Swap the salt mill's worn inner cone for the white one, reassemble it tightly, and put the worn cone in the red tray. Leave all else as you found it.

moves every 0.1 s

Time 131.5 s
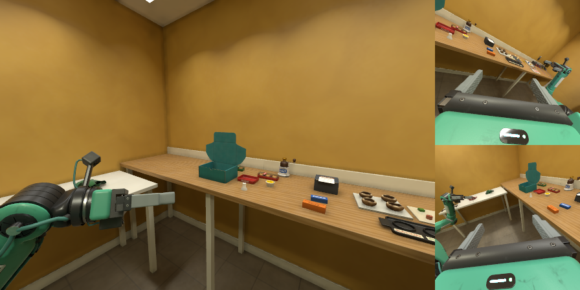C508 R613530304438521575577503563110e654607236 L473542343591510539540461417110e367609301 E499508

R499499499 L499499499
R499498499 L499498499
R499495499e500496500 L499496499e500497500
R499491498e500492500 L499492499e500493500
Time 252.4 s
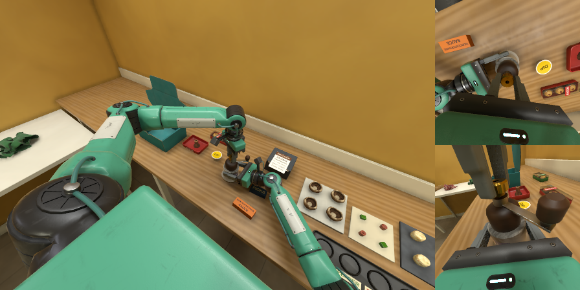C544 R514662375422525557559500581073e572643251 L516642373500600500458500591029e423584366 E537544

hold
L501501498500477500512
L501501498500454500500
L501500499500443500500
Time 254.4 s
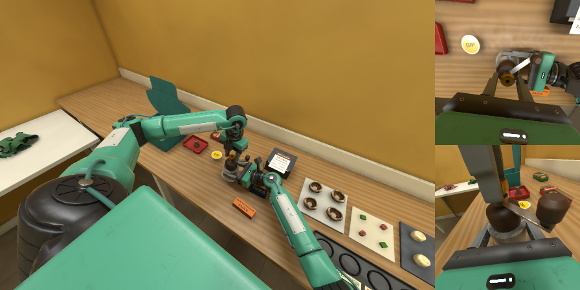C544 R514662375422526557559500581073e572643251 L517643373500600499580500440041e424596363 E537544

L500499498501442500500
L501498498500442500500
L501498499500442500500
L500499498500442500500e503507498
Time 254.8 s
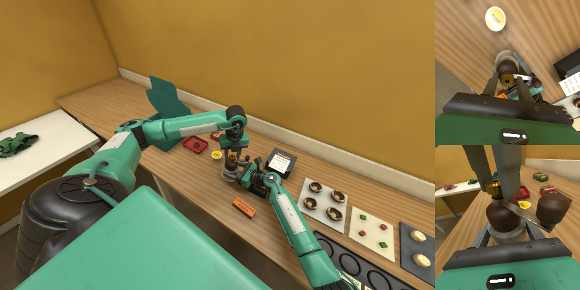C544 R514662375422526557559500581073e572643251 L517643373500600500598500519041e425601361 E537544

L500499498500444499500
L500498498501452499500
L500498498500465500480
L500499498500492501500
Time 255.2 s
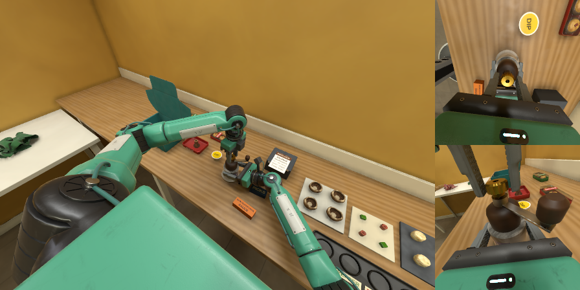C544 R514662375422526557559500581073e572643251 L517643372500600500564500577029e425603360 E537544

L500499499500519500500
L500499498500541500500
L500499498500552501500
L501499498501557501500
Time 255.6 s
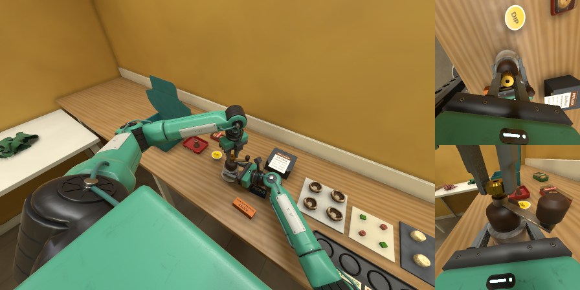C544 R514662375422526557559500581073e572643251 L517643373500600500592500539029e425601361 E537544

L500499498500558500500
L500499498500558500500
L500499498500558500500
L501499498501558501500
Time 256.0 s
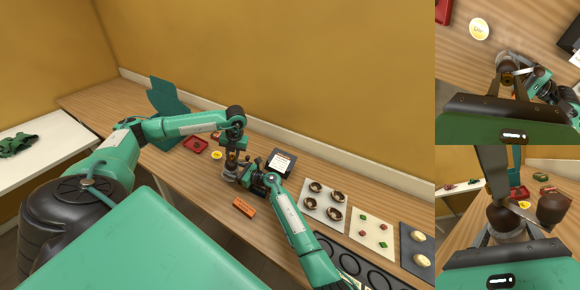C544 R514662375422526557559500581073e572643251 L517643373500600499591500458029e424597363 E537544

L501499498501558501500
L500499498500558500500
L500500499500558500500
L500499498500558500500
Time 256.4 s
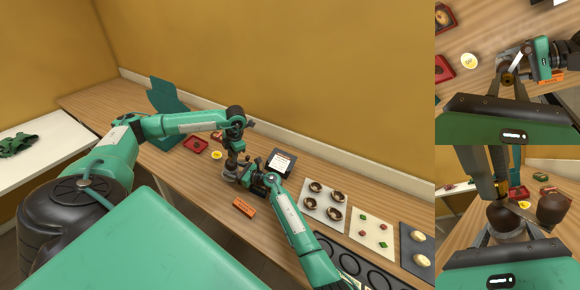C544 R514662375422526557559500581073e572643251 L517643373500600499530499405029e423594364 E537544

L501499498501558500500
L501499498501558500500
L500500498500558500500
L500500498500558500500
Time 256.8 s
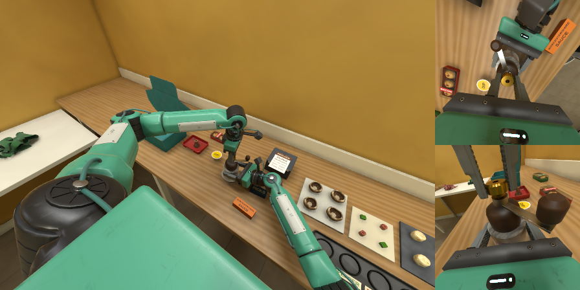C544 R514662375422525557559500581073e572643251 L517643373500600500450500414029e423591365 E537544

L500500498501558500500
L501500498501558500500
L501500498500558500500
L501500498500559500500
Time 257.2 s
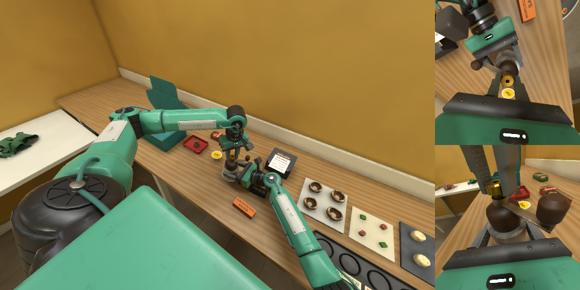C544 R514662375422526557559500581073e572643251 L517643373500600500402500479029e423588366 E537544

L500500498500558500500
L500500497501558500500e501492502
L500500497501558500500
L501500498500558500500
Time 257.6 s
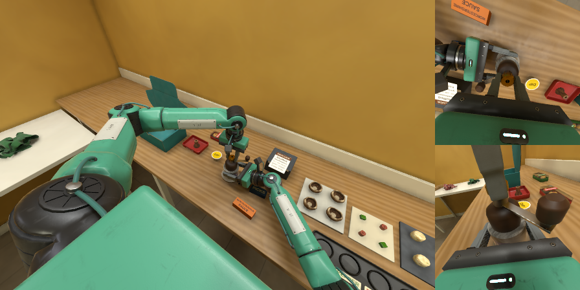C544 R514663375422525557559500581073e572643251 L517643373500600500419500558029e423586366 E537544

L500500498500555500500
L500500498500535500500
L500500497500514500500
hold
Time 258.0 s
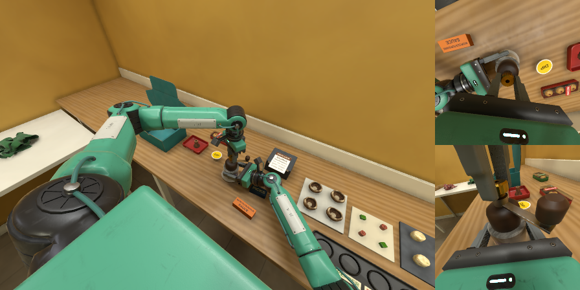C544 R514663375422526557559500581073e572643251 L517643373500600500459500591029e423584367 E537544

hold
L500500498500476500512
L500500498500453500500
L500500498500442500500
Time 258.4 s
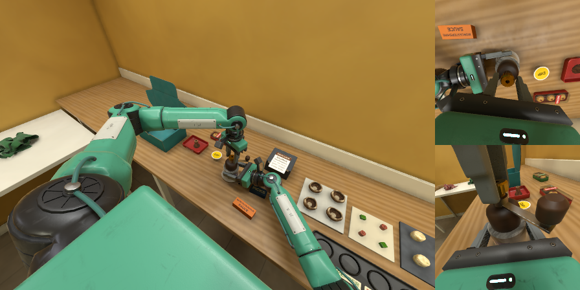C544 R514663375422526557559500581073e572643251 L517643373500600500433500574041e423585366 E537544

L500498498500442499500
L501498498500442499500
L500498498500442500500
L501498498500442500500
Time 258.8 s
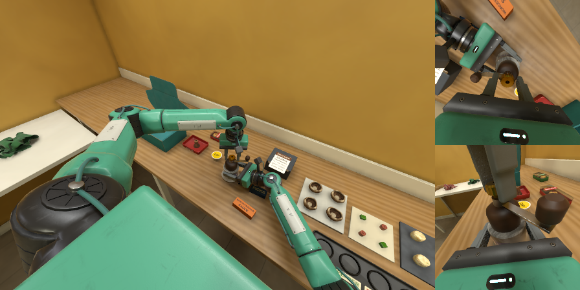C544 R514663375422526557559500581073e572643251 L517643373500600500400500500041e423588365 E537544

L500499498500442500500e503503500
L500499498500442500500
L500498499500441500500
L500498498500442500500
